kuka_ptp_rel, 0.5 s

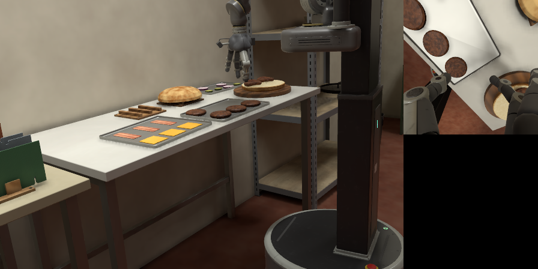R joints -36 23 -32 142 29 24 15, 385 34 979, 0 0 -100, 67 -74 1, 88, tips 0 -57 176, 30 125 157, 0 54 178, -30 125 157. Torso joints 883. Base. Camera -424 1677 1252, 51 -81 -28, -86 -51 -8

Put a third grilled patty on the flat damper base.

PTP_REL {A1 -13.97, A2 3.29, A3 6.07, A4 -1.07, A5 4.88, A6 -3.49, A7 13.45}
GRIP(87.8)
